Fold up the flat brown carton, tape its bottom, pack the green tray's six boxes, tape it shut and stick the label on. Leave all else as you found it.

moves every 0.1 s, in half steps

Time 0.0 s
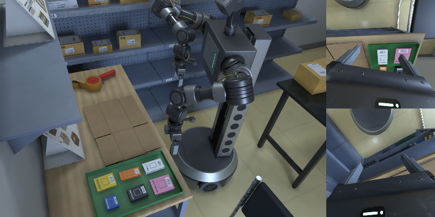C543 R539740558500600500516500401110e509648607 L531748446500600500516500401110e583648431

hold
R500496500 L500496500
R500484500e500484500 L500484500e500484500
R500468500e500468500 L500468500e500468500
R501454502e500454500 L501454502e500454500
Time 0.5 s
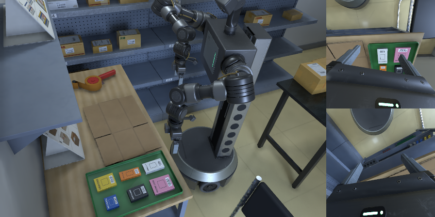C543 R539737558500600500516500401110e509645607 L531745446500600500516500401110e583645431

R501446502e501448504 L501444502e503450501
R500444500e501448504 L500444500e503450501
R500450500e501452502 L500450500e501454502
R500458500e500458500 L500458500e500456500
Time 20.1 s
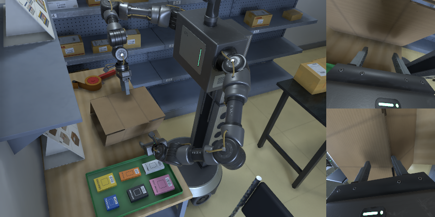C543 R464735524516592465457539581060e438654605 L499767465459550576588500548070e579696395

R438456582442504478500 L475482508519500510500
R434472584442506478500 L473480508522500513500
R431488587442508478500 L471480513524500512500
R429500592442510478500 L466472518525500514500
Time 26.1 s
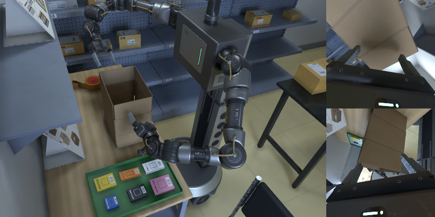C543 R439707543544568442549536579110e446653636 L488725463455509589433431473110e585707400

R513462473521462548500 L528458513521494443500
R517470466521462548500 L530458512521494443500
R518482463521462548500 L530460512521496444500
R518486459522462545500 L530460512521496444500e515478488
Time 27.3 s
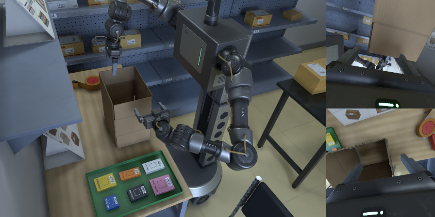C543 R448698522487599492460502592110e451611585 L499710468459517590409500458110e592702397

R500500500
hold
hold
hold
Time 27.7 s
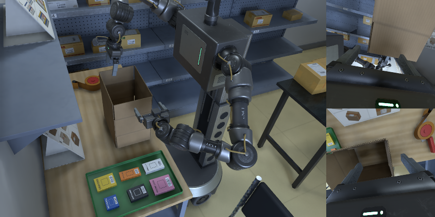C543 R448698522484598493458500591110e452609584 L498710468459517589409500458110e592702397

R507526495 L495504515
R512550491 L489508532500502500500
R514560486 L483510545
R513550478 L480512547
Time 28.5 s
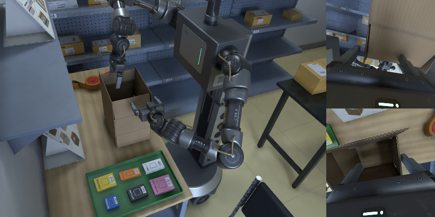C543 R454711512484598494459499591110e451618570 L492714482459517590409499458110e581710402

R522530451e509520447 L483538545
R520538453e506528450 L486542536
R516546459e502534456 L492538524
R515554466e500538461 L496530517
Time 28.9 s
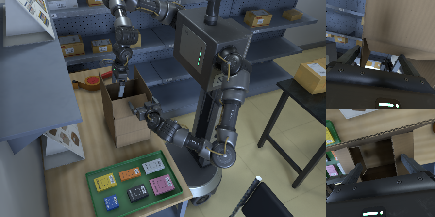C543 R458718503484598494459499591110e453622560 L489720489459517590409499459110e578715407

R511558474497500499500 L497522508
R511560479 L501510504
R506544487 L518484497
L534458493499500498460
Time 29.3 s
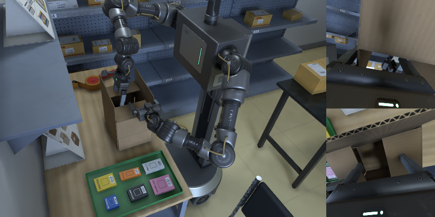C543 R459727500484598493459500591108e453630554 L489723491460517590409500459110e578716407

L541454495500500500460
L536464499500500500460
L530472501500500500460
L526476501500502500460
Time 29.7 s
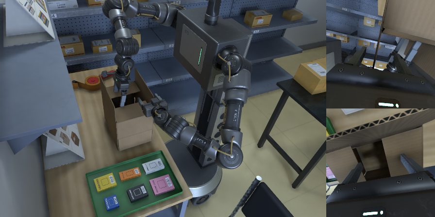C543 R460728499484598493459500591109e452630554 L498714490459518590409500459072e583712404

L517486500500502500460
L506494500500500500460
L500500500502500499460
L497500499503500497471
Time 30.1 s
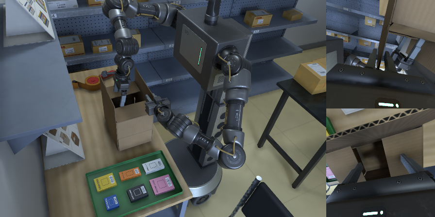C543 R460728499484598493459500591109e452630554 L500712490459518590409500459015e585711403

L487502494509500479500
L477506490516500459500
L470508488523502448500
L468512489524502446500
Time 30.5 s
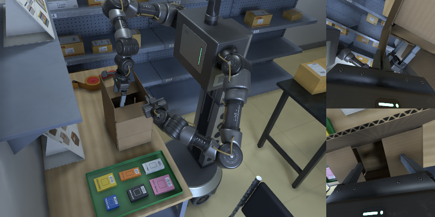C543 R459728499484598493460500592109e452630554 L497712489462517591411519459003e581711404

L468516489525502443500
R502504499 L470520490525502443500
L473522491525502443500
R502500499 L476524492525502443500
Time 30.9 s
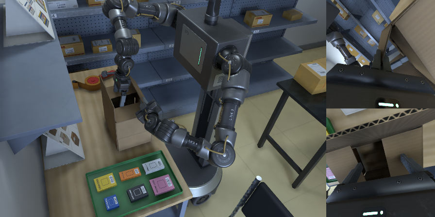C543 R459728499484598493460500592109e452630554 L491715486469514594428561467003e575712406

R501488497 L476528494525502443500
R500472496 L478530493525502443500
R499446492 L481532496524502446500
R496422489 L486530497522500451500
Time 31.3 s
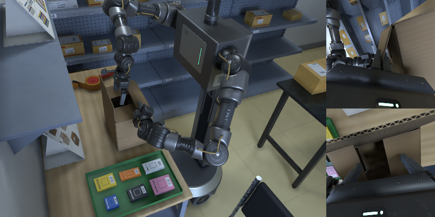C543 R459723498484598493460500591110e453627555 L487721484474508596457588481003e569715409

R488400479 L491522499515500466500
R474392467e535432501 L496512501508500482500
R453406445
R435436431
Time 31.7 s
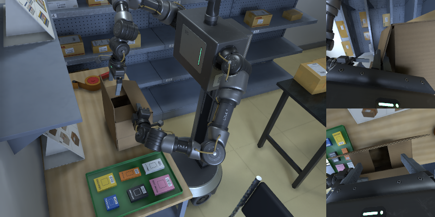C543 R454703492484598493459500591110e459615555 L486723484475506597471595487003e568717411

R435490437 L498504501501500497500
R448534454
R485556482
R519554505
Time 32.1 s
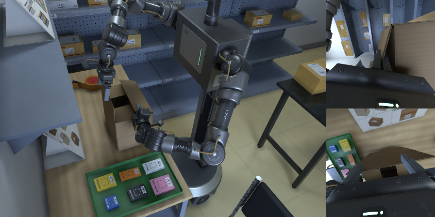C543 R445706482485599493459500591110e462620546 L486723484475506597472595487003e568717411

R549542522
R560534528
R560536528
R557546525
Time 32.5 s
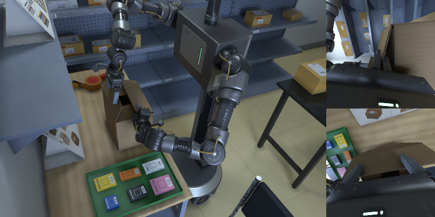C543 R455713487483598492460500592110e459622548 L486723484476505597472595488003e568717411

R547554520
R537556518e494528490
R524542512e498518490
R514526508
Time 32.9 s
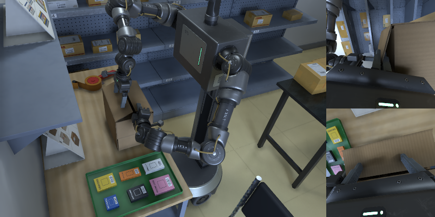C543 R462722490483598492459500591110e458626547 L486723484476505597472595488003e567716411

hold
R505508502
hold
hold
R498490494 L500498496498498507527
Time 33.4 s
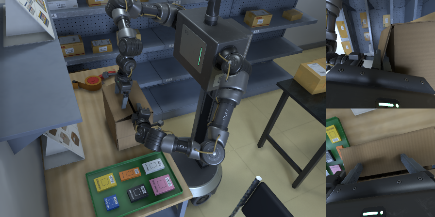C543 R463723490483598492459500591110e458627547 L486723484476505597472595488003e567716411

R491472488 L503494492494498513500
R485448478 L508490488491498521500
R478434476500502500460 L514486486487500528533
R464422497496500501460 L519482488484500536500
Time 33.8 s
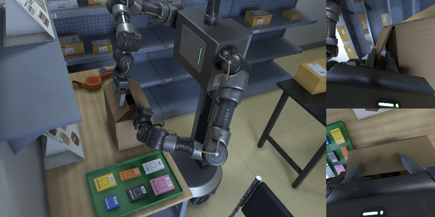C543 R460714487484598493460500592110e460622547 L488721483474508596460590482035e570715409

R451422528492498501460 L522482491482500541500
R447446572484494504460 L519482499482500541500
R451474605476492505467e444482653 L515480505482500541500
R458496624472490506500e440502678 L514482509483500539500
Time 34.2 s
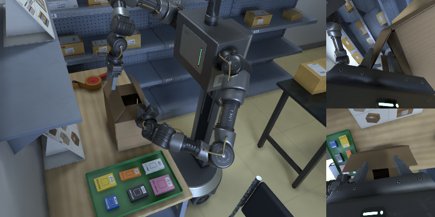C543 R450703498482597482456508590069e453615568 L492718482471512595437572472040e575712405

R461506625472492505500e450522687 L517482504484500536500
R464518621474492504500e465542685 L522490479490500523500
R464526621477492502500e479556688 L525496449496500512540
R464536621480492504500e496568682 L521496438501500508540
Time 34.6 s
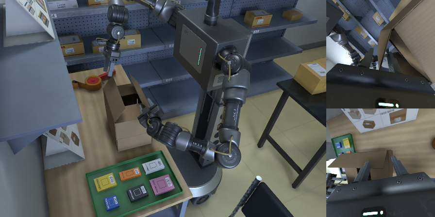C543 R443706523481591464451523584060e445622605 L496715478469515594425557466040e581709402

R464544621483492505500 L512492444503498514540
R467554620485494506500 L497486458506496526540
R469560619488496509500 L485480472508494538540
R472568616490496513500 L472476479511492545536
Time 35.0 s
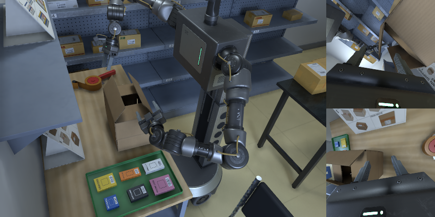C543 R437714544479586454447529579060e449639638 L496713469466508594419548466081e586708401

R474572611489498517500 L469472480511492549500
R478576609491498521500e581578621 L467472483511490551500
R480580609492500524500 L468472484511490551500
R483580605491500527500 L469474491512490547500
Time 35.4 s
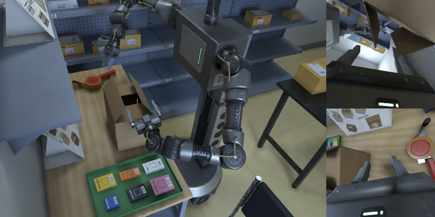C543 R431731569468579448441527576060e465655663 L489707465461486591409517463110e585712404

R484582607492502529500 L470480501509492539500
R484580607492502533500 L471490524506494526500
R484580607491502538500 L472500543502498512500
R486580608491502542500 L481504535501500504500
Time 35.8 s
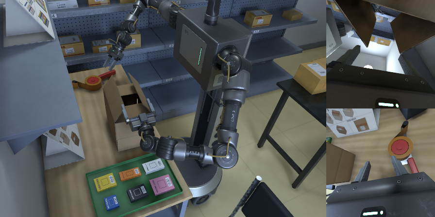C543 R428747590452567444437518576060e481663677 L484705469461475589408500460110e579717408

R484576609491502544500 L493502516
R486568602493502542500
R489558588494500539500e467558470
R495542560495500530500e475560473
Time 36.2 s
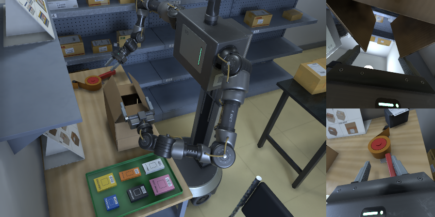C543 R425761611435549442435504576060e479670674 L483705471461474589408500460110e578718409

R499524530496500517500e487544484 Le502496495
R498508507e495522491 L500500500
hold
R501502497498500501500
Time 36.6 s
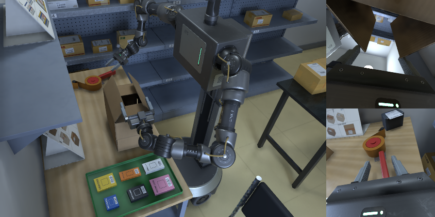C543 R425764616431543441435500576060e478675673 L482705471461474589408500460110e578717409

hold
hold
hold
R489512494500496500500 L500516489500502500490
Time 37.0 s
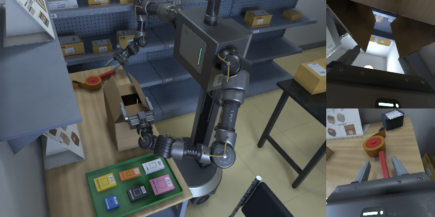C543 R425764616431542441435500576060e478676672 L482705471461474589408500460110e578717409

R479524489500494500500e491520488 L500534478500506500475
R475536486500494500500e489534483 L498550479
R482542488e491538482 L499556492
R487540490 L500558500
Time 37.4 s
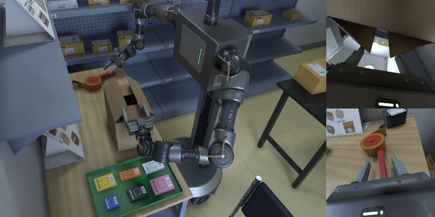C543 R420770613433542438432500573060e476682669 L482713468464474589407500462085e576717408

R492536490 L503554501
R493530492 L500550500
R493526494 L499548498
R494520496 L500544496
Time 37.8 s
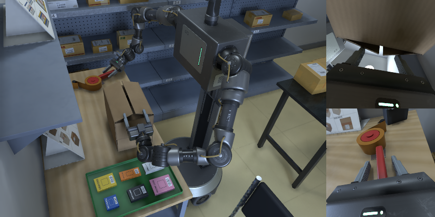C543 R419777612433542438432500573060e474688665 L483721467464473589407499462084e575718410

R497516497502500499460 L502540493
R497508499502500499460 L502530495
R499504498500500500460
R499500498500500500460
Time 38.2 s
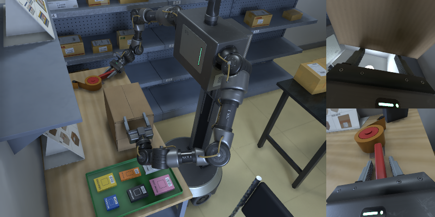C543 R419779612434542438432500573039e474690664 L483725467464473589407499463084e574718410

R499500498500500500461
hold
R501494497 L501512497
R510466498
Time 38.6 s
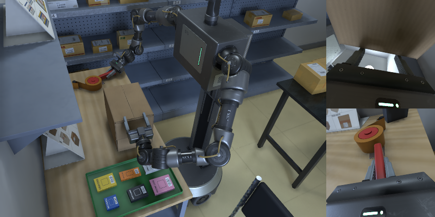C543 R419779612433542439432500574022e474689664 L483725467464473589407500463084e574718410

R519432493499500498500
R514410464496502495500
R510404427493500492500
R505406402491500488500
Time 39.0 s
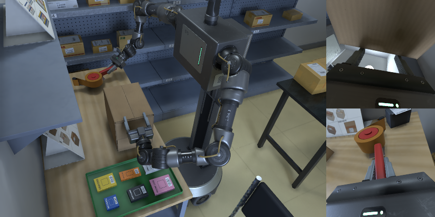C543 R422765605435546439433503574022e477676672 L483725467464473589407500463084e574718410

R502410394490498487500
R502412390487498484500
R503414392486498482500
R505414391486498480500
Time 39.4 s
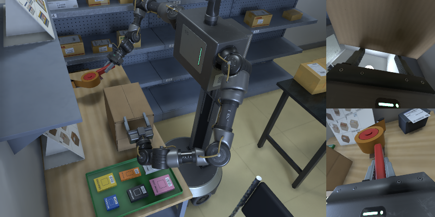C543 R423748584442552437434515573022e477670673 L483725467464473589407500463084e574718410

R507412392488496479500
R510412393487494477500e463484471
R512410392486494475500e453478462
R514412394487494473500
